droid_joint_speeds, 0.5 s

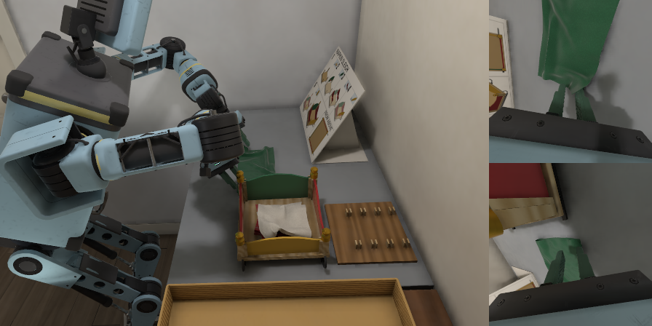R joints 130 13 -118 118 -121 78 36, 464 -51 803, 48 -11 -87, -85 19 -49, 23. L joints 118 45 -107 120 49 -65 -16, 526 171 796, 48 -8 -87, -85 21 -49, 20. Torso joints 354. Base. Camera 351 -964 1527, 12 81 -58, 98 -20 -7

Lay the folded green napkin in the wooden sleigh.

[0.19, 0.08, 0.16, -0.01, 0.38, -0.19, -0.63, 0.69, 0.16, 0.07, 0.03, 0.08, 0.30, -0.05, -0.10, 0.79, -0.004, 0.000, 0.000, 0.000]
